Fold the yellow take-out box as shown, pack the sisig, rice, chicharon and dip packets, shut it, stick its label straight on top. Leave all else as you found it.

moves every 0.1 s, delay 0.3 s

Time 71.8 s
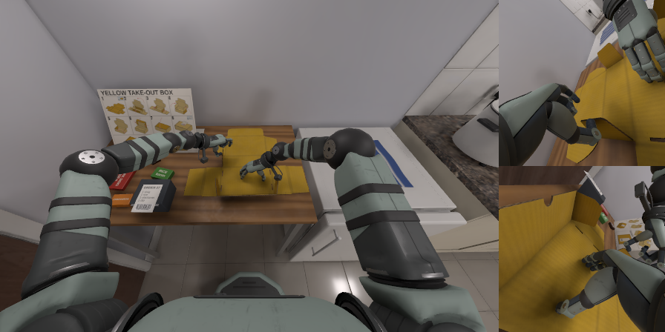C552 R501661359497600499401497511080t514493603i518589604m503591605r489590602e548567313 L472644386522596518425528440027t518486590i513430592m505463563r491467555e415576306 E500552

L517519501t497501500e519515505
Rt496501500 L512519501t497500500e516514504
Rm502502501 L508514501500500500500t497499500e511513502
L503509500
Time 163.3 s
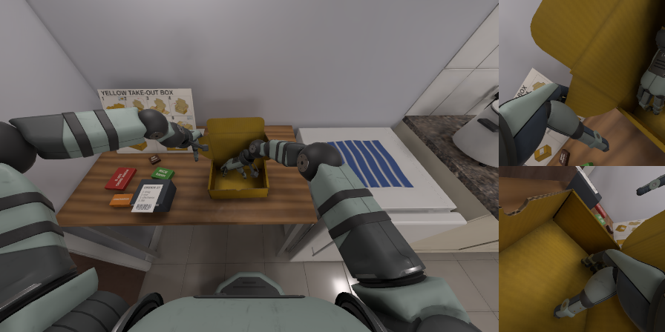C552 R479661362496600499401496512080t513489603i518586605m505588605r489590603e536576312 L449622368500600509496509400081t512510603i518411604m503411605r490410602e405548293 E500552

Rm496505500
Rm496506500
L498501496
Rm496506500 L494501481
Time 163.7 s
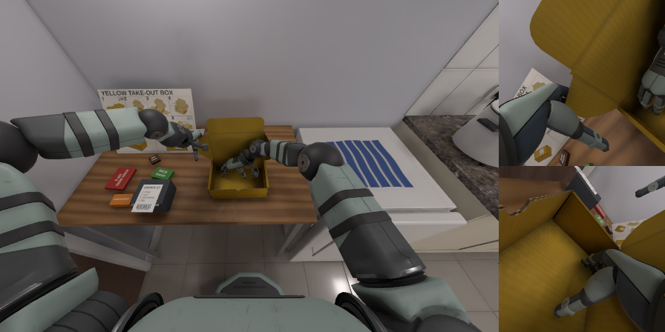C552 R479661362495600499401496512080t513489603i518588605m504588606r489590603e536576313 L449622368500600509496509400081t512510603i518411604m503411605r490410602e405548293 E500552

Rt498502500 L491500469500501500500e479499482
L494501468502502500500e479502483
Rm498499501 L500502473503503499500
Rt501504501m500495502 L506502477503503500500i500502501
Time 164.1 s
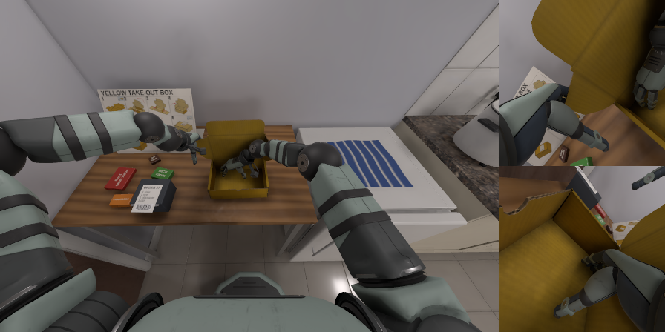C552 R479661362496600498401497512080t513488603i518588605m502595605r489590603e536576312 L447622360500600509496509400081t512510603i518410604m503411605r490410602e400547288 E500552

Rt502504501m500493502 L511502480503503500500
Rt503505501i500502499m501491503 L515502484503503500500i501503501
Rm501489503 L518502488503504500500
Rt504506502m502488503 L521502494503504500500
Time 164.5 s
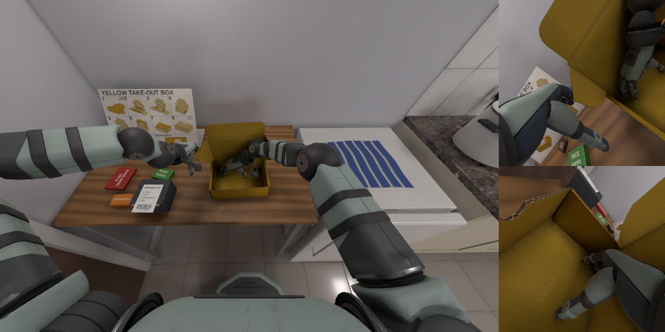C552 R480661362497600498401498512080t510488602i518588605m501598604r489590603e536576312 L448622351501599513492513401081t512510603i517409604m503411605r490410602e397548284 E500552

Rt504507502m502486503 L522502500503504500500
Rt504508502i500503499m502485503 L522501506503504499500
Rt504508502m502484503 L521501511503504499500i502501501
Rt504508502i500504499m502482504 L518501514503505500500
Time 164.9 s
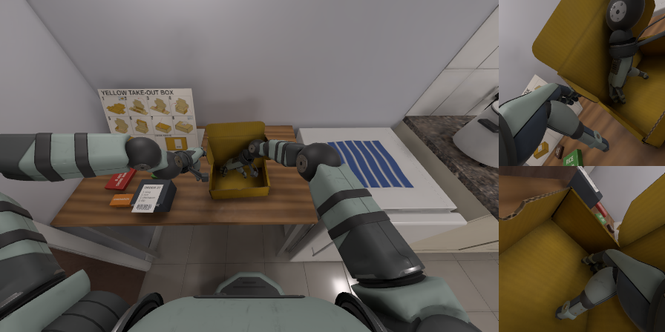C552 R480661362498600499401498512080t511488602i518587605m501597604r489590603e536577312 L456623347502598518487518402081t512510603i517411604m503411605r490410602e399547285 E500552

Rt504507502m502481504 L515501517503504500500i503499500
Rm502479503 L512501520502503500500
Rt504506501i499501499m502478503 L508500515500503500500i502497499
Rt504506501m502477503 L500496492497503500500i502496499e493501495
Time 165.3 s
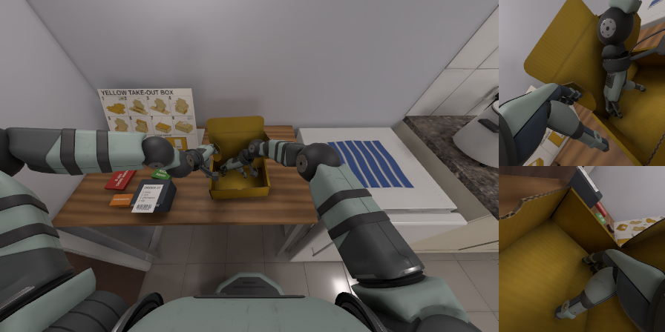C552 R480661362498600499401498512080t512488602i518590604m502597603r489590603e536577312 L464624352504597522482522404081t512510603i517414605m503411605r490410602e404547290 E500552

Rm502477503 L494491470494505501500e484495484
Ri500501499m501478503 L494487460491508502500i500496498e482490478
R504510493t502505501 L493488460490510503500
R506497492m501482503 L484492463489509504500i499499500
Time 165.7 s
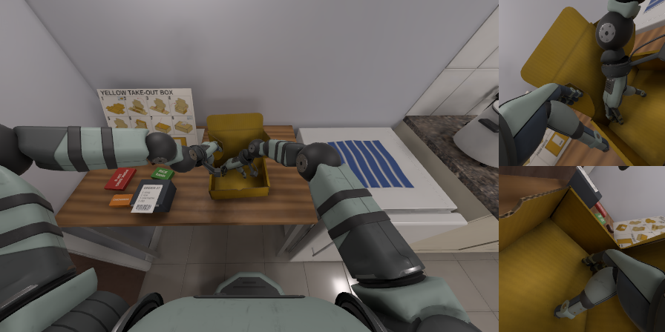C552 R479661362497600499401497512080t513489602i517588604m504592604r489590603e536576311 L466623352505598520477520405081t512510603i519412605m503411605r490410602e404548291 E500552

R507481487i501503499 L474496467490506504500i499501501
R505465479t499498501m501492502 L467499474494503503500
R506456471500503499500t498497500m499511499 L462500480497502501500
R514457468502511501500t498496499m499516498 L458501485
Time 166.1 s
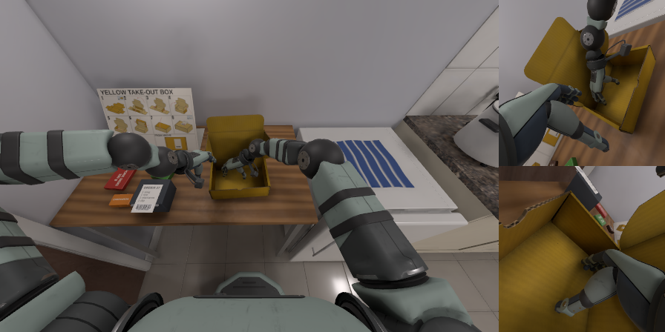C552 R481659359498600497401499512075t515494603i517586605m504576607r489590603e537574311 L460618334502600505464505407081t512510603i519409603m503411605r490410602e396544280 E500552

R522460470503519502500m499515498 L462502490
R528464472502524502500t499498500e518446472 L480502496
R533470473501524502500 L496500500
R542480476500521501500 L502500500
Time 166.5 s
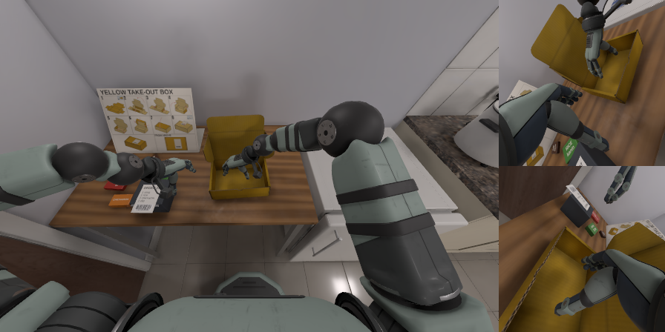C552 R487639347498600500404498528080t513490603i518588605m504586606r489590603e540542302 L441619326501600500462501407081t512510603i518412605m503411605r490410602e381555261 E500552

R547488478499519499500
R548491478498518498500
R547491478498518498500
R547492479498518498500
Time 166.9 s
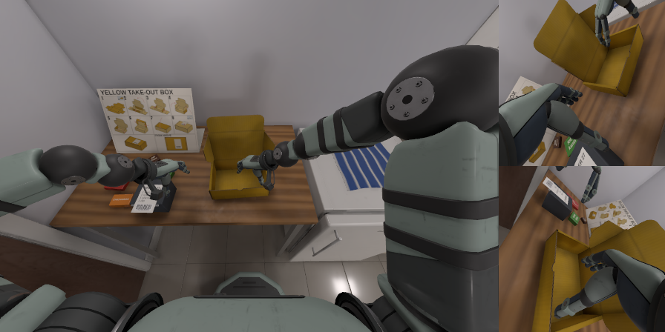C552 R501630338496600502417496555080t513489603i518588605m504590606r489590603e547528292 L439619326500600500462500407081t512510603i518412605m503411605r490410602e379556260 E500552

R542493482499516498500
R525496489499509499500
R508499496
hold
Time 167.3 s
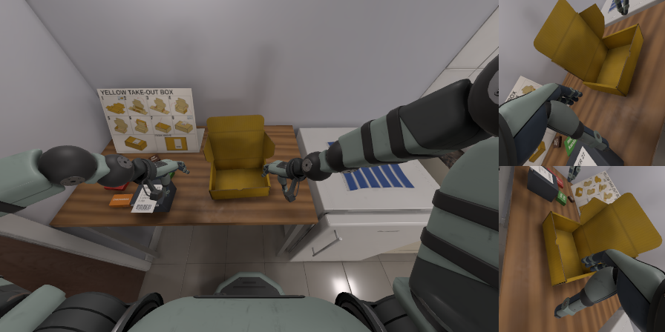C552 R522626330500600501435499576080t513489603i518588605m504590606r489590603e556519282 L439619326501600500462500407081t512510603i518412605m503411605r490410602e379556260 E500552

hold
hold
hold
R501499498 L502498497
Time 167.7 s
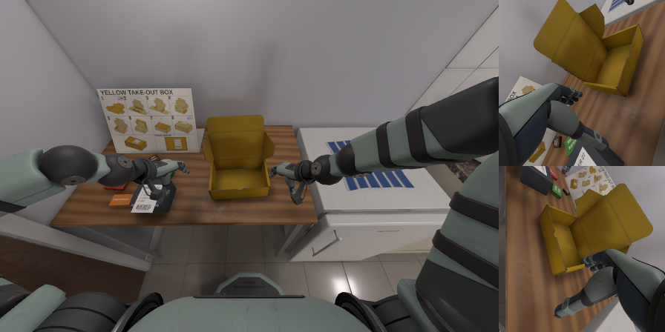C552 R525626328500600500439500579080t513489603i518588605m504590606r489590603e558517278 L439619326501600500462500407081t512510603i518412605m503411605r490410602e379556260 E500552

R500499497 L502498497
hold
L501499498
hold
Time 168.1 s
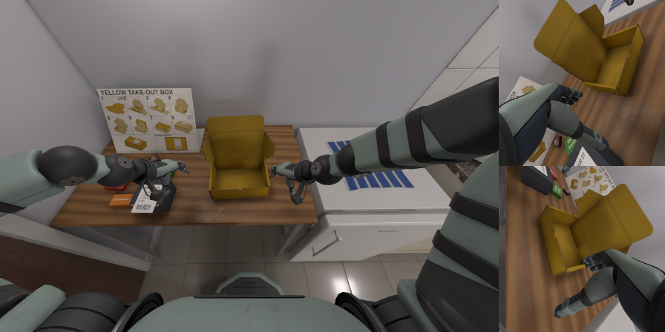C552 R525625328500600500439500579080t513489603i518588605m504590606r489590603e558516278 L439619326500600500462500407081t512510603i518412605m503411605r490410602e379556260 E500552

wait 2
Lt500503499i499495498m500498499
Lt500510495i499488494m500492496r500496498
Lt500516491i500483490m500488494r500492495
Lt499516488i500483487m500483489r500484490
Lt498511490m500488491r500483488
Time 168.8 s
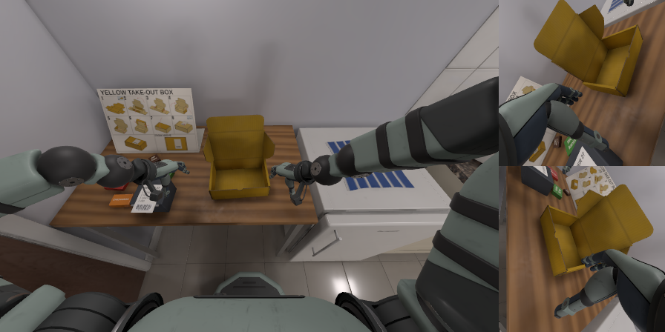C552 R525625328500600500439500579080t513489603i518588605m504590606r489590603e558516278 L439619326500600500462500407081t512511603i518411604m503410605r490410602e379556260 E500552

Lm500491492r500488491
Lt501503497r500494494
hold
R504499499500501500500 L498500501500498501500t502499502i500502502m501502502r500503502
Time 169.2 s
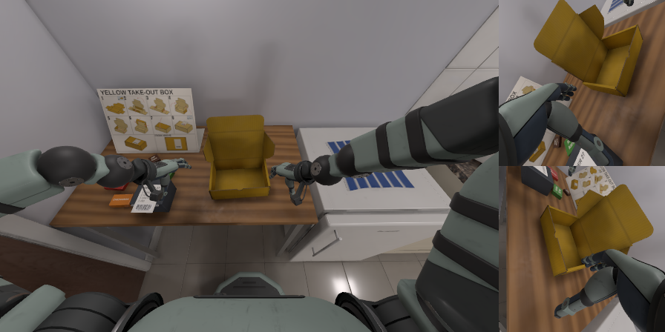C552 R525625328500600500439500579080t513489603i518588605m504590606r489590603e558516278 L439619326501600500462500407081t511529591i518392592m503393594r490393591e379556259 E500552

R523499504500507500500 L483504510499489501500t501496504i500505504m501506505r500507506
R543499509500513500500 L468507519498479501500t500492507i500508507m500509508r500510508
R552498511500515501500 L462509522498475501500t500490508i500510508m500510508e501502506
R553498511500515500500 L461509520499474501500t500492506i500505504m500505504e501504507
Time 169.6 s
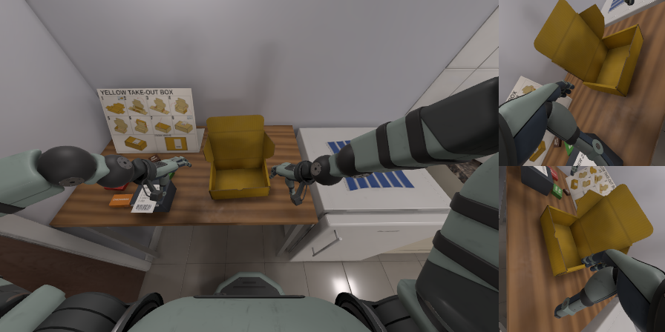C552 R527625328500600500440500580080t513489603i518588605m504590606r489590603e560516278 L438619327500600500465500406081t513530590i518391591m503391592r490391589e379555260 E500552

R552498511501515500500 L461509517500474500500i500504502m500502501r500503502
R552498510501516500500 L461509516501474500500t500499500i500507503m500504501
R552499510500516500500 L461509514501474501500t500505496i500502501m500502501r500501501
R548499510500515500500 L462509513501474502500t500502498r500501501
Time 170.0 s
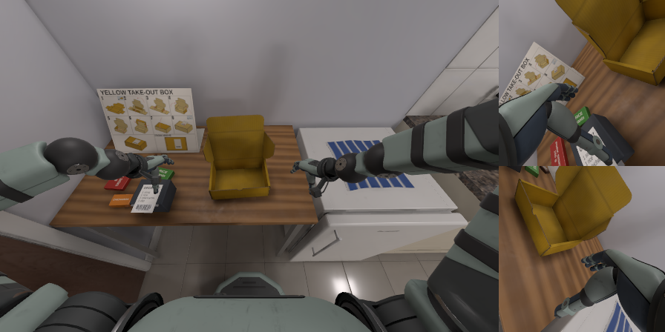C552 R548625333500600500460500591080t513489603i518588605m504590606r489590603e570517275 L420623336500600497503497400081t513520599i517400598m503401600r490400596e379557262 E500552

R530499506500509499500 L463509513501474501500t500498501
L463509513501474501500t500488505i500506502m500503501
L462509511500474501500t500500501i501500500m500500499
R499499499 L461508510500475501500t500499500i501500500m500500499
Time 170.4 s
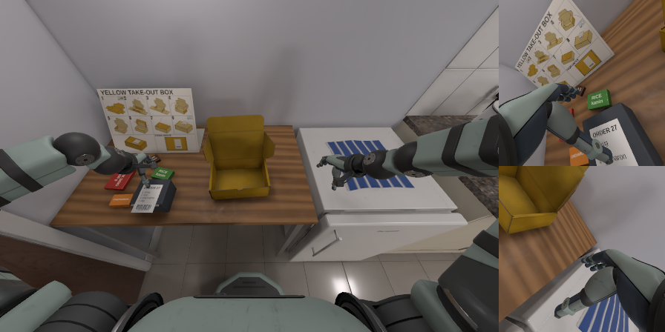C552 R569624338500600500481500598080t513489603i518588605m504590606r489590603e577519274 L403628343501600499541499409081t513522597i517403600m503403601r490401597e382556267 E500552

L462508511501475501500t500503499i500497499m500498500
L462508511501474501500m500499500
L462507511500474501500
L461506511500474501500
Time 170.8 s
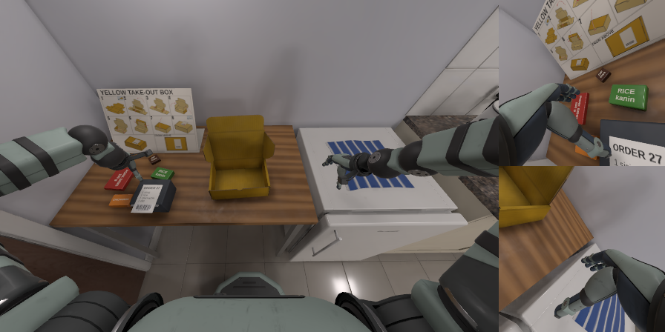C552 R570624338501600500482500598080t513489603i518588605m504590606r489590603e577518274 L387632348501600499573499432081t513517599i518404600m503403600r490402598e387555275 E500552

L460505511500474501500
L459505511500475501500
L463510510501480501500
L469515507501486501500
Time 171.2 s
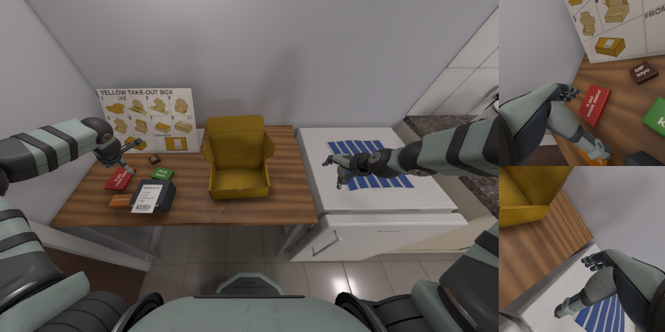C552 R570624338501600500482500598080t513489603i518588605m504590606r489590603e577518274 L371635353501600499592499461081t513518599i518403600m503402601r490402598e392557284 E500552

L482509503501493501500
L494501500
hold
hold
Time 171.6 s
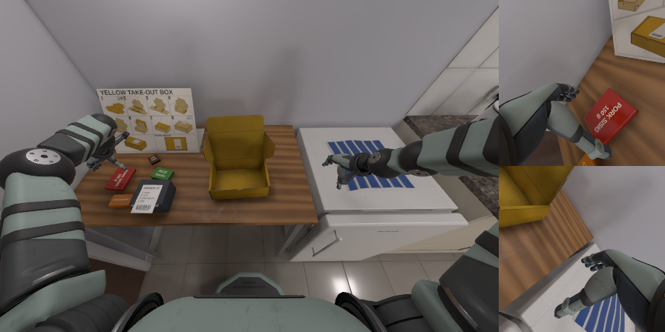C552 R570624338501600500482500598080t513489603i518588605m504590606r489590603e577518273 L356641357501600499600499491081t513518599i518403600m503402601r490402598e403569297 E500552

L501512499
L501526501
L501530501
L502528500
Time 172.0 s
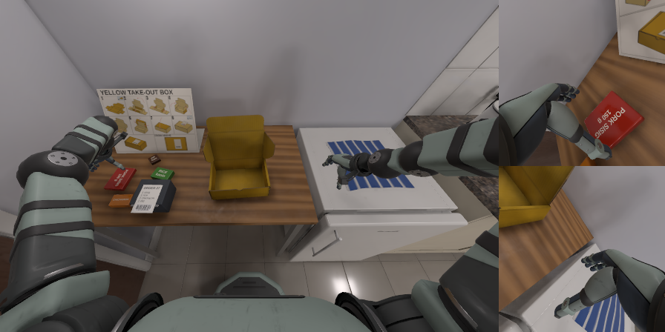C552 R570624338501600500482500598080t513489603i518588605m504590606r489590603e577518274 L354642358500600500600500493081t513518599i518403600m503402601r490402598e405573299 E500552

L502520499
L501512498
L501508498
L501507498500500501500
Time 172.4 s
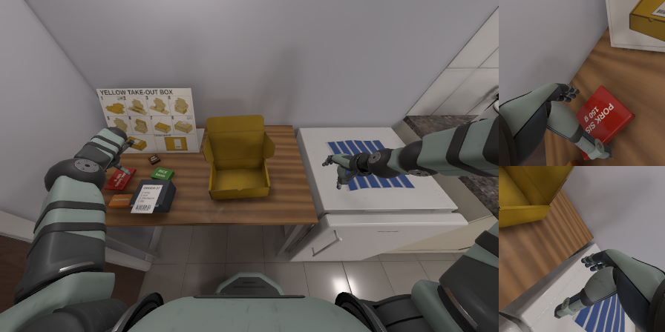C552 R570624338501600500482500598080t513489603i518588605m504590606r489590603e577518273 L354654358501600500600499493081t513518599i518403600m503402601r490402598e407580300 E500552

L501504498
hold
hold
Lt500498501i500501501m500501501r500502501
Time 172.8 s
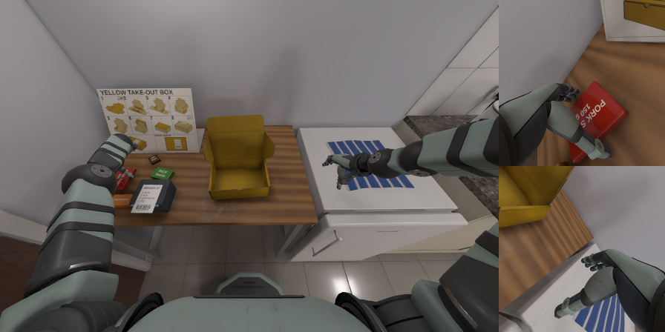C552 R570624338501600500482500598080t513489603i518588605m504590606r489590603e577518274 L354659359500600500600500493081t513518599i518403600m503402601r490402598e409586302 E500552

Lt500495503i500504503m500505503r500505503
Li500505503r500505503
Lt500495503i500507504m500505503r500505503
Lt500494502i500507503m500505502r500505502
Lt500493502m500505501r500506501
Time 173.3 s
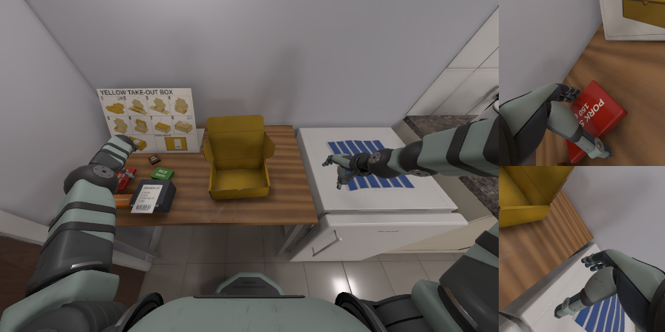C552 R570624338501600500482500598080t513489603i518588605m504590606r489590603e577518274 L354659359500600500600500493081t513517600i518404601m503404602r490404599e410586302 E500552

Li500499500m500505501r500505501
Lt500502499i500499499r500505500
Lm500506500r500505500
Lr499500500
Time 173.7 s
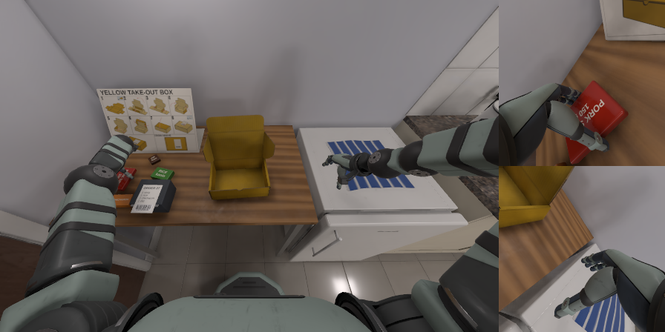C552 R570624338501600500482500598080t513489603i518588605m504590606r489590603e577518273 L354659359500600500600500493081t513510603i518411604m504411605r490412602e410586301 E500552

Lm500505500r500498500
Lt500497501i500502500m500500501r500501500
Lt500491502i500504501m500501500r500501500
Lt500485504i500506502m500503501r500502500
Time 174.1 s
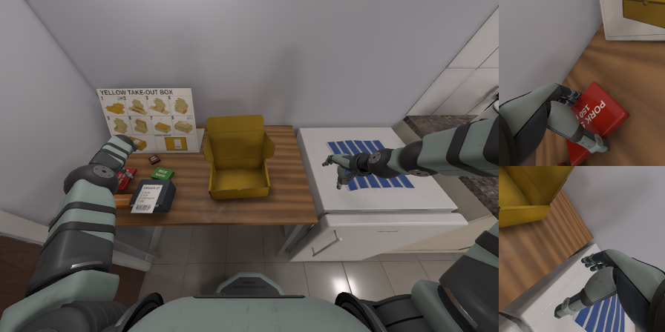C552 R570624338501600500482500598080t513489603i518588605m504590606r489590603e577518273 L354659359500600500600500493081t513512602i518412605m504416605r490415602e410586301 E500552

Lt500485503m500504500r500503501
Lt500483504i500509502m500509500
Lt500482504i500511501
Lr500501500
L501499498
L501495498i500507501
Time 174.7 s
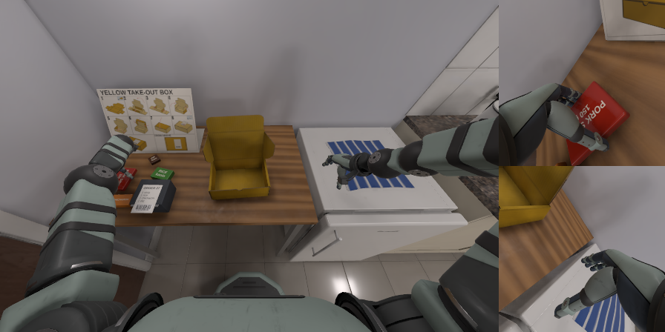C552 R570624338501600500482500598080t513489603i518588605m504590606r489590603e577518274 L354659359500600500600500493081t513511603i518415606m504417605r489416603e409586302 E500552

L501488498
L501476498
L501469497
L501477497
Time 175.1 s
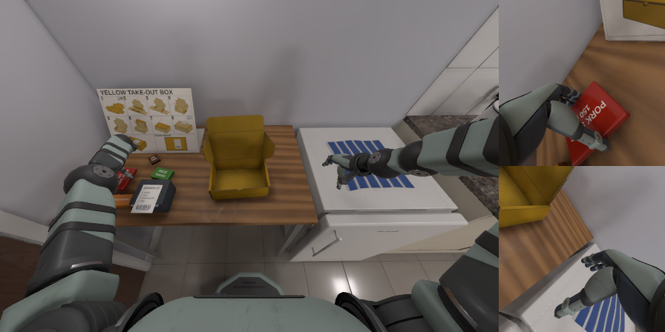C552 R570624338501600500482500598080t513489603i518588605m504590606r489590603e577518273 L354659358500600499600500493081t513511603i518417605m504417605r489416602e409585301 E500552

hold
hold
hold
hold
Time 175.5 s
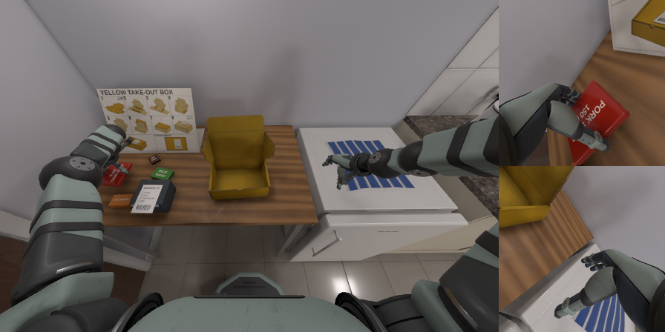C552 R570624338501600500482500598080t513489603i518588605m504590606r489590603e577518274 L354649359500600500600500493081t513511603i518416605m504417605r489416602e407577300 E500552

L520487494500499499500
L539476489500501499500
L547473488500508499500
L549478487499515499500
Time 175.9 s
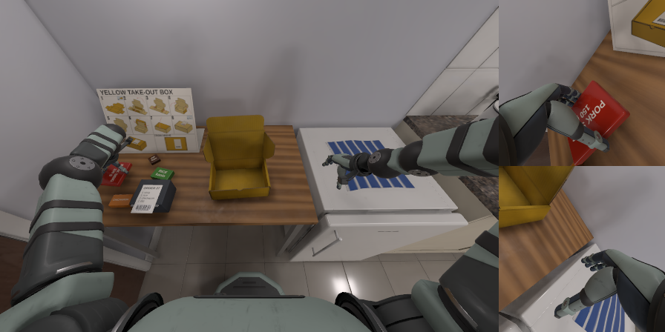C552 R570624338501600500482500598080t513489603i518588605m504590606r489590603e577518273 L354649358500600500600500493081t513511603i518416605m504417605r489416602e407577300 E500552

L550483487498519498500
L551488487498520497500
L551491486498520498500e499479490
L551493485498520498500e502481493
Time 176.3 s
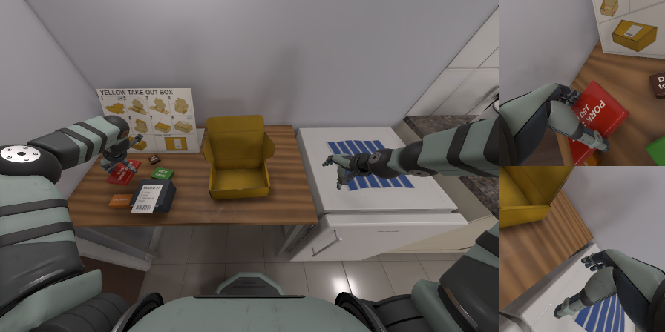C552 R570624338501600500482500598080t513489603i518588605m504590606r489590603e577518274 L372639354500600499598499481081t513511603i518416605m504417605r489416602e400561293 E500552

L551494484498520498500t499483503r500502500
L551495484498521498500
L551496484498521498500
L551497485498520498500
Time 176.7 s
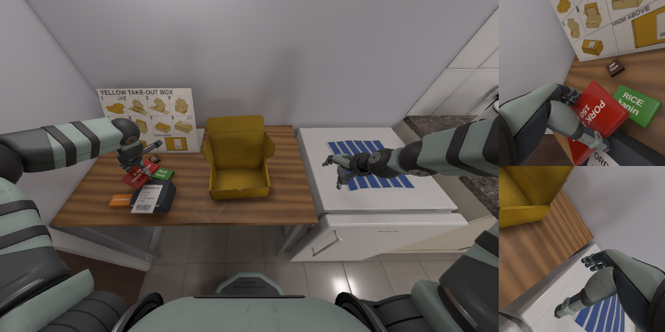C552 R570624338501600500482500598080t513489603i518588605m504590606r489590603e577518274 L397635348502600496586496449081t513511603i518416605m504417605r489416602e398551286 E500552

L550497485498520498500
L551497485499521498500
L551498485499521498500e511497507
L551499486498521498500
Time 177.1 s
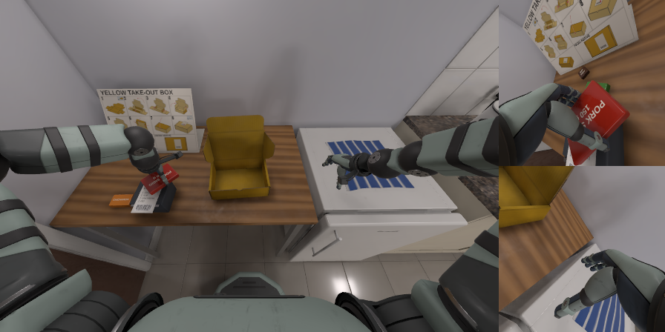C552 R570624338501600500482500598080t513489603i518588605m504590606r489590603e577518274 L417634343503600493569493428081t513511603i518416605m504417605r489416602e400547286 E500552

L550500488498521498500
L551499490499521498500
L552499492500521498500
L551500496501518498500
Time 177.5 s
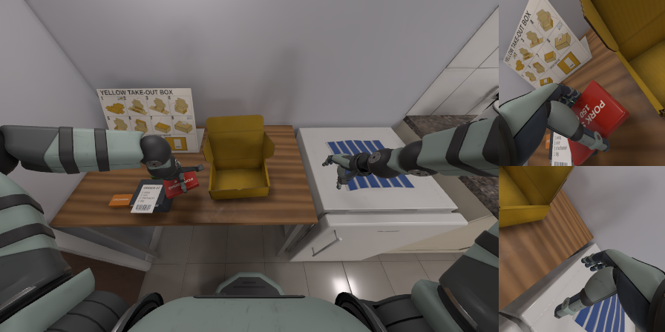C552 R570624338501600500482500598080t513489603i518588605m504590606r489590603e577518274 L439633337502599490542490410081t513511603i518416605m504417605r489416602e405545289 E500552

L548501509503511499500e533504519
L544501522506504500500
L541501530508500501500
L536503532507500501500t498483504r500502500
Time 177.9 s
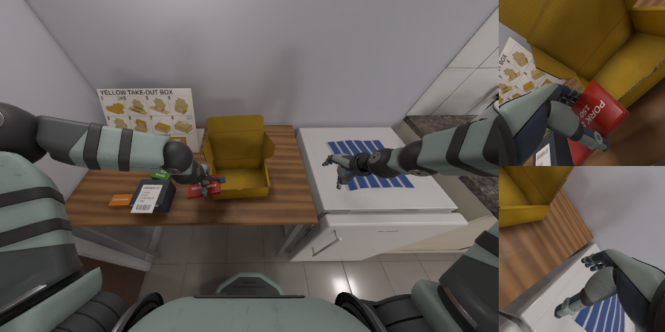C552 R570624338501600500482500598080t513489603i518588605m504590606r489590603e577518274 L461634334501599489513489401081t513511603i518416605m504417605r489416602e415543295 E500552

L519516529504500500500
L501532524
L494544515
L495546506
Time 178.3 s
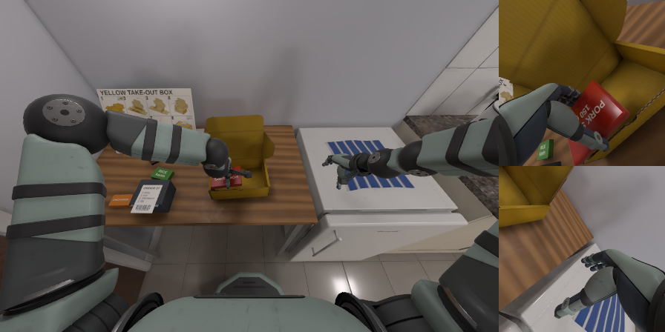C552 R570624338500600500482500598080t513489603i518588605m504590606r489590603e576518274 L481636348499600499509499400081t512511603i518416605m504417605r489416602e435548304 E500552

L498532501e502527508
L499515499501500500500t500484504r500503501e500515504
L499507498
L499506498t500488503i500505501m500507500r500502500
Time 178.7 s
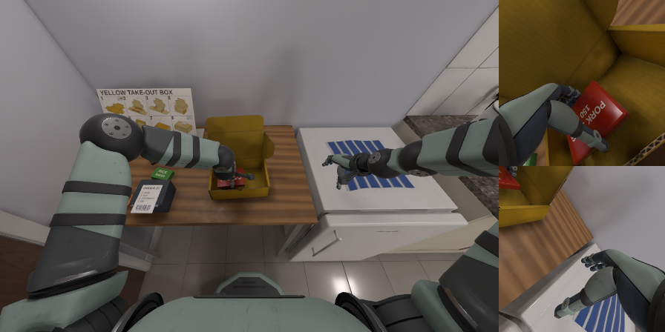C552 R570624338501600500482500598080t513489603i518588605m504590606r489590603e577518273 L480655354500600499509499400081t512511603i518416605m504417605r489416602e438561308 E500552

Lt500496501i500502500m500502500r500501500
Lt500499500i500499500m500499500r500499500
L499502498t499500500
Lt499500500i500499500m500499500r500498500
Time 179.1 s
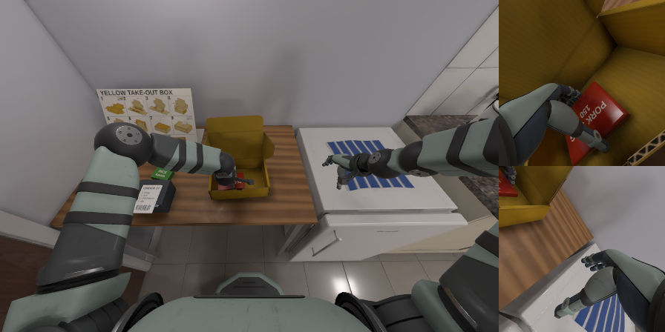C552 R570624338500600500482500598080t513489603i518588605m504590606r489590603e576518274 L480658354500600500509500400081t512512603i518417605m503417605r489417602e437563309 E500552

Lt500501500i500499500m500499500
Lt500502499i500497500m500497500r500497500
Lt501506496i500492497m500491498r500492498
Lt501507496i500491496m500490497r500490497
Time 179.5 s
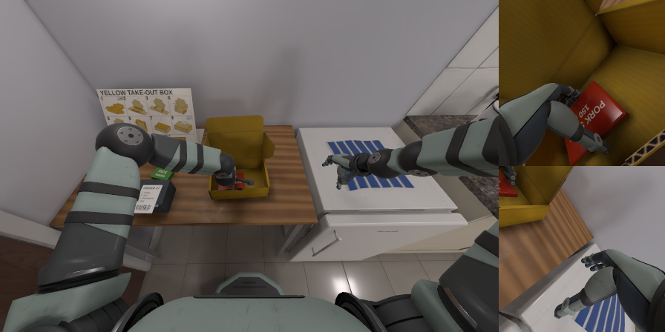C552 R570624338500600500482500598080t513489603i518588605m504590606r489590603e576518274 L480659354500600500509500400081t512513602i518414605m503415605r489415602e438563309 E500552

Lt501502498r500492497
Lt500499500i500497498
Lt500497501
hold
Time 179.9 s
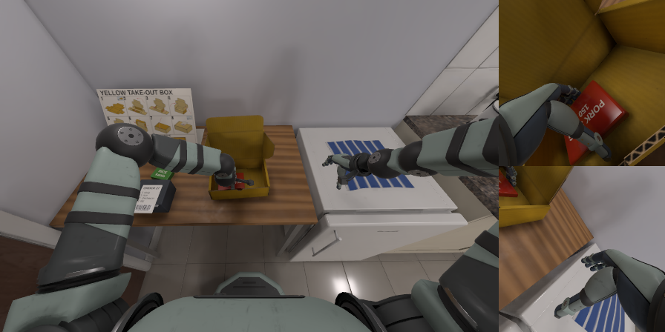C552 R570624338500600500482500598080t513489603i518588605m504590606r489590603e576518274 L480659354500600500509500400081t512520599i518406602m503406603r489406600e438563309 E500552

hold
L499498499
L499489499
L499481499
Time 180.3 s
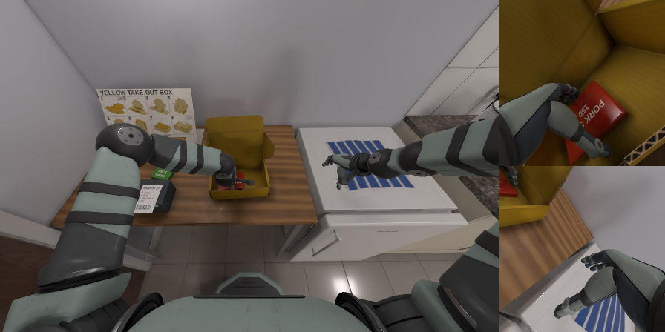C552 R570624338500600500482500598080t513489603i518588605m504590606r489590603e576518274 L480659354500600500509500400081t513517600i518405601m503404602r489404599e438563309 E500552

L499485499
hold
hold
hold
